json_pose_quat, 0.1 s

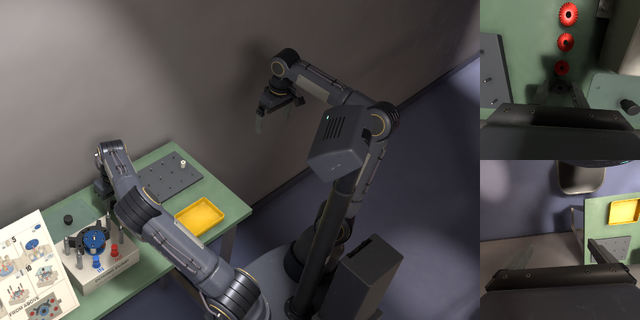R 396 -243 256, 0 0 -100, 0 100 0, 110. L 579 217 15, -1 0 -100, -4 100 0, 42. Base. Camera -464 889 1479, 46 -54 -71, -67 -73 12
{"right": {"position": [0.396, -0.243, 0.256], "rotation": [0.001, -0.001, -1.000, 0.000], "gripper": 0.110}, "left": {"position": [0.579, 0.217, 0.015], "rotation": [0.003, 0.018, -1.000, 0.001], "gripper": 0.042}, "base": [0.000, 0.000, 0.000]}

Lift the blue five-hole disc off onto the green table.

{"left": {"position": [0.580, 0.217, 0.022], "rotation": [0.003, 0.019, -1.000, 0.001]}}
